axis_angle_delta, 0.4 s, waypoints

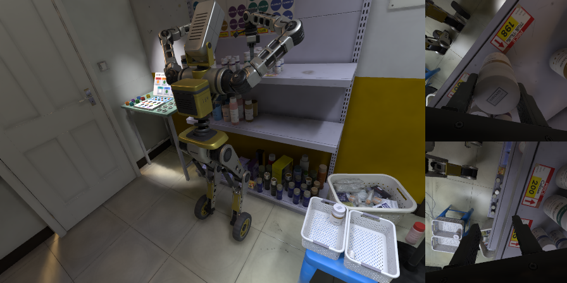R 339 -134 1200, 0 0 -100, 89 46 -1, 48. L 436 233 1195, -1 0 -100, 88 48 -1, 56. Base. Camera -761 -705 1448, 63 57 -53, 59 -80 -15

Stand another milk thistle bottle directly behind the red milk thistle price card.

right position: 0.0 0.0 0.0
left position: 3.4 3.7 -2.6; rotation: 0.10 -0.10 0.99 5.0; gripper: 4.6
base: 0.0 0.0 0.0
